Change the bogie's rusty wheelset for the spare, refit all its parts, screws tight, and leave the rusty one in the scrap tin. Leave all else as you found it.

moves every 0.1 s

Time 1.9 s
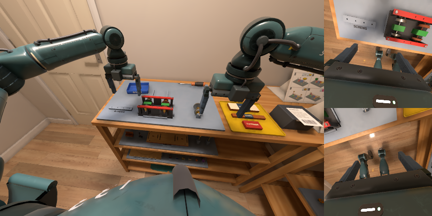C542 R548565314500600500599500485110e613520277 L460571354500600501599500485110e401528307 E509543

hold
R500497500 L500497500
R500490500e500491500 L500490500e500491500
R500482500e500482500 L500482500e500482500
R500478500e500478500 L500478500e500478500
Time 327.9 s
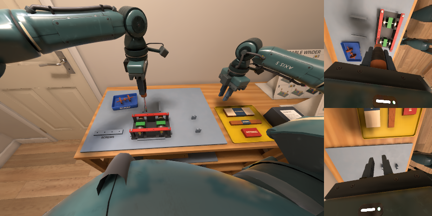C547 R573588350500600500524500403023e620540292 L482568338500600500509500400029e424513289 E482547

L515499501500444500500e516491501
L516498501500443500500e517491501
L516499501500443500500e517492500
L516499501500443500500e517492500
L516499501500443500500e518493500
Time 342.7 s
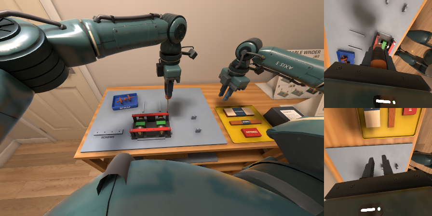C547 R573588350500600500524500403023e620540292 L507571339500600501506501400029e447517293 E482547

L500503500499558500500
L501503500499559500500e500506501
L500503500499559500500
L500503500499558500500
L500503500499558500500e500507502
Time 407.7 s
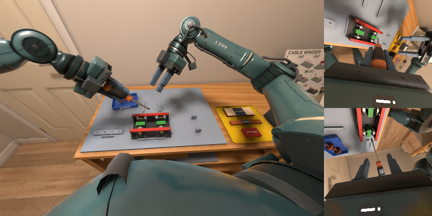C547 R490561333445572457545483413050e585545324 L467562325561577520573436525029e381522260 E482547

R454484492494498512500 L498499501500499499500
R465488494496499509500
R478493496497500506500
R490496498
hold
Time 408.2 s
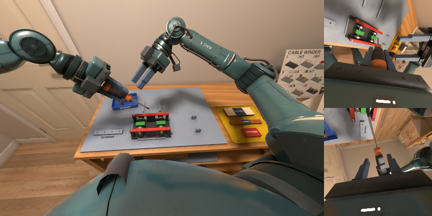C547 R476556331438562452549483414050e574548327 L466562325561577520572436525029e380523260 E482547

hold
L500500500500500499500
hold
hold
hold
R496505496500499500494
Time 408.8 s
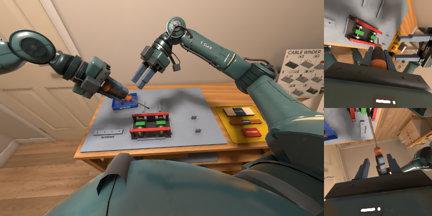C547 R476556331437562452549483414050e574547327 L467562325562576520572435525029e380523260 E482547

R490511493500498499500
R485516489
R483518488
R485516488e493504501
R489511491
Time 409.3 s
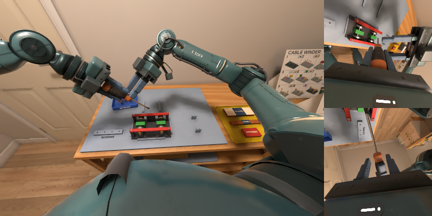C547 R469564325439562451550483415044e570551328 L467562325562576520572435525029e380523260 E482547

R494505495
hold
R500500500
R500500500500500500460
R500500500500500500460
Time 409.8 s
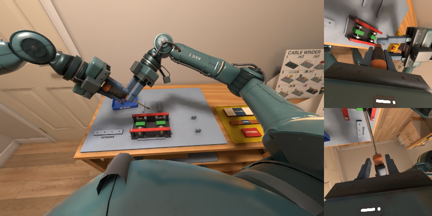C547 R467565324439562451550483415036e569551328 L467562325562576520572435525029e380523260 E482547

R500500500500500500460
hold
hold
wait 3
L500500500500500500521
hold
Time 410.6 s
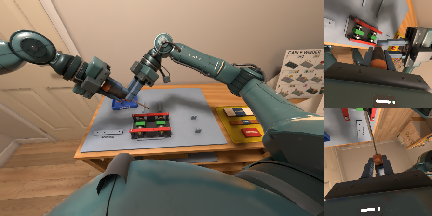C547 R467565324439562451550483415026e569551328 L467562325562576520572435525031e380523260 E482547

hold
hold
hold
hold
L498497499
L494492498
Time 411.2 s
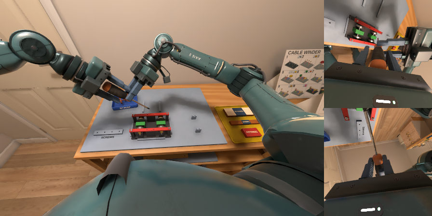C547 R467565324439562451550483415026e569551328 L466562325562576520572435525050e380523259 E482547

R503503501 L486483495e495493489
R507508503 L478472493e492490482
R513512508498503496500 L472469490500500501500
R519514515495510490500 L468472488500500503500
R525515525490520481500 L466482486500500507500
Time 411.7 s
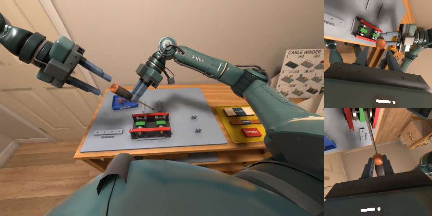C547 R473570328440565453543477413026e574551327 L454548320560577520573437525050e376519250 E482547

R531515535485531473500 L463496483501499512500
R534514541484539469500 L461507481501498516500e492494475
R536514543484543469500 L459511480501497518500e493494474
R537514544486545472500 L459511480500498518500
R537514543487546474500 L459510480500498517500
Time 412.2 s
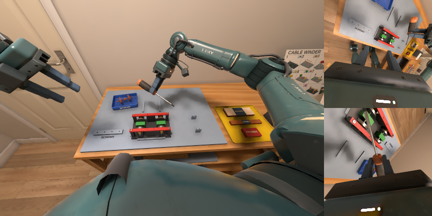C547 R491578350453583471458450424026e580542326 L432550310535591523587459527050e371517236 E482547

R537513543489548476500 L459510480500498517500
R536513543491550478500 L459510479500498518500
R536513543493551480500 L460509479500498518500
R536513544495552483500 L460509480500498517500e497503477
R536512544498553486500 L466508483500498515500e498503481
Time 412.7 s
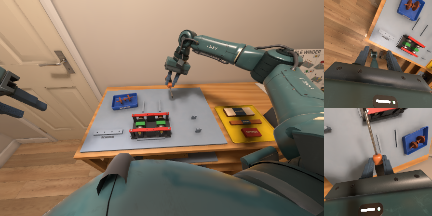C547 R511585374471596493404472504026e581537326 L409556299503597525595489530050e368520223 E482547

R537512543500554488500 L475505488500498511500
R537512543502554490500 L486503493499499506500
R536512543504554492500e491494503 L495501497499500503500
R535512543506555495500 L499500500500500501500
R534512541509555498500
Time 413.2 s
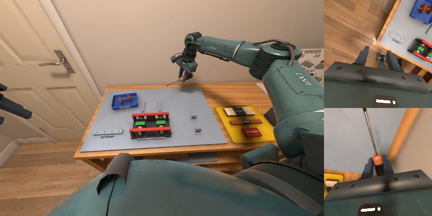C547 R531591398493598516452483586026e577534327 L402556295492597525595500532050e368521219 E482547

R528520533509544499500
R519531522506527500500
R509539512503512500500
R503543505501504500500
R500538501
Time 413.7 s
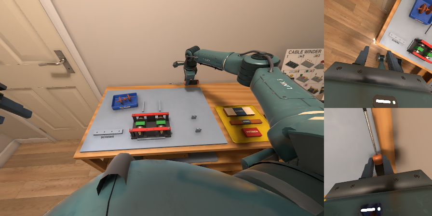C547 R541609409504597526495475597026e571542329 L402556295492597525595500532050e368521220 E482547

R499528499
R499516499
hold
hold
hold
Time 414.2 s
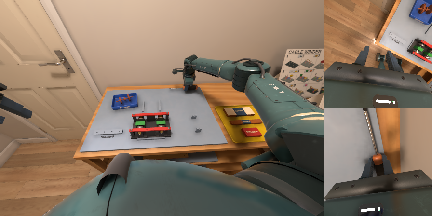C547 R540617409504597526495474597026e570546329 L402556295492597525595500532050e368521220 E482547

R500500500
hold
R500502500
R499504500
R499504500
R500504500
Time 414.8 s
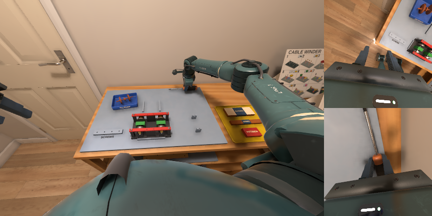C547 R540618409504597526495475597026e569547329 L402556295492597525595500532050e368521220 E482547

R500505500
R500500500
hold
hold
hold
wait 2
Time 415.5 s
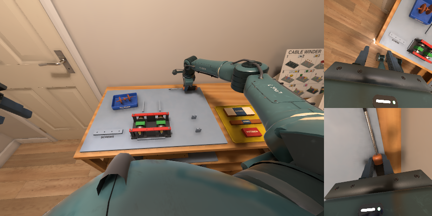C547 R540618409504597526495475597026e569547329 L402556295492597525595500532050e368521220 E482547

R500500500500500500513
hold
hold
hold
R500498499
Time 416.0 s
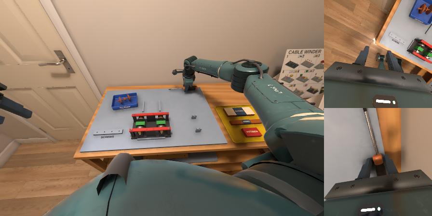C547 R540618409504597526495475597039e569547329 L402556295492597525595500532050e368521220 E482547

R500492497
R500484495
R499472491
R498463484
R497463472498500500500
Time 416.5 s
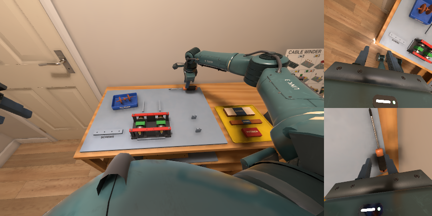C547 R540604403504597526495475597039e577540327 L402556295492597525595500532050e368521220 E482547

R497469463495500501500
R496474457494500501500
R496476455494500501500
R495476454494500501500
R495477454494500501500
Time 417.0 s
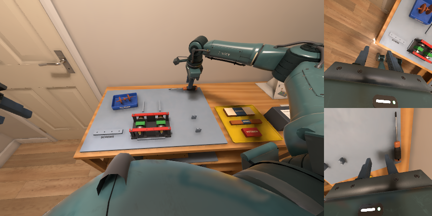C547 R537590379502599516495484599039e591532321 L402556295492597525595500532050e368521220 E482547

R496478454494500501500
R496477454493500501500e516489488
R495476454493499501500
R495477454493499501500
R495478455494500501500
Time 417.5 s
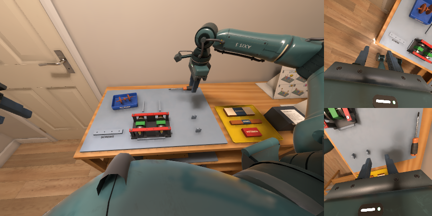C547 R535577354500600506495494600039e600528314 L402556295492597525595500532050e368521220 E482547

R496480459494500501500
R496485470
R497491482497500500500
R499496492
hold
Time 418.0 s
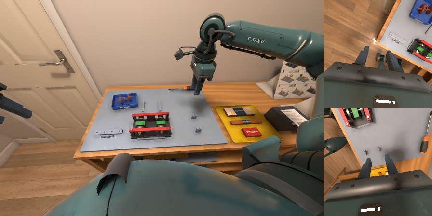C547 R534572342500600501495499600039e603526312 L402556295492597525595500532050e368521220 E482547

hold
hold
hold
hold
hold
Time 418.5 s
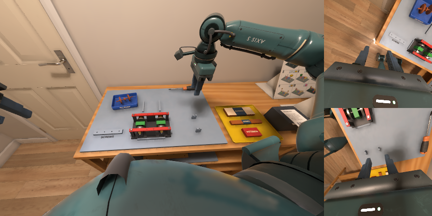C547 R534572342500600501495499600039e602526312 L402556295492597525595500532050e368521220 E482547

hold
hold
hold
hold
hold
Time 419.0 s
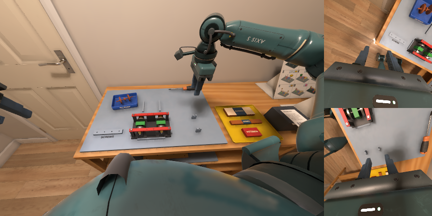C547 R534572342500600501495499600039e602526312 L402556295492597525595500532050e368521220 E482547

done
